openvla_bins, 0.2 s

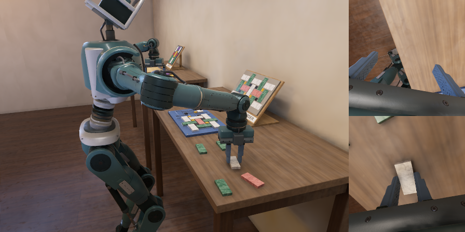R 210 152 872, 3 93 36, 100 -3 0, 29. L -123 -248 1578, 3 93 36, 97 6 -24, 110. Base. Camera 485, -3 -93 -36

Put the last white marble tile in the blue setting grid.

122 112 136 128 127 128 2 128 128 128 128 128 128 255 128 128 128
